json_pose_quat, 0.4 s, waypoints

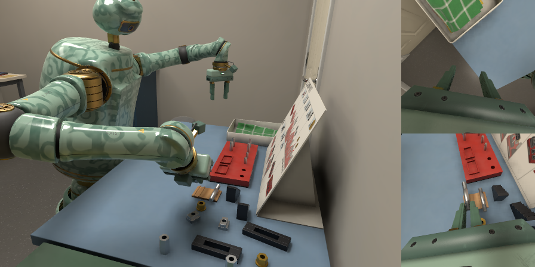R 442 -356 66, 21 65 -73, 96 -27 4, 11. L 514 235 145, 0 -1 -100, -90 -44 0, 55. Base. Camera 467 -986 430, -2 93 -36, 100 3 2
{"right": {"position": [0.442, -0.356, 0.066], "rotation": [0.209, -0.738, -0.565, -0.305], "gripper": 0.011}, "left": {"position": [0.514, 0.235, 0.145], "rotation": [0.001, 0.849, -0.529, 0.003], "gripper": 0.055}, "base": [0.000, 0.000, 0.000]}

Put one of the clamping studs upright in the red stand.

{"right": {"position": [0.455, -0.340, 0.108], "rotation": [0.125, -0.684, -0.668, -0.265], "gripper": 0.000}, "left": {"position": [0.514, 0.236, 0.144]}}
